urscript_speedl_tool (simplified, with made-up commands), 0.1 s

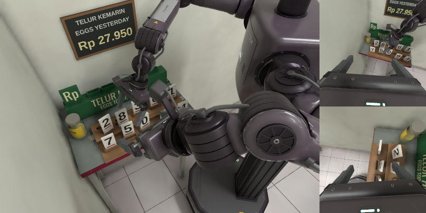R -142 616 521, -35 89 -29, -66 -1 75, 110. L -49 388 284, -54 63 56, 74 4 67, 110. Base. Camera 809, -3 74 67, 100 4 0

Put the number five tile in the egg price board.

right: speedl(in_tool([0.010, 0.076, 0.020, -0.22, -0.08, 0.50]), a=5)
right: rq_move(0)
left: speedl(in_tool([0.000, 0.000, 0.000, 0.00, 0.00, 0.00]), a=5)
left: rq_move(0)
set_base([0.000, 0.000, 0.00])
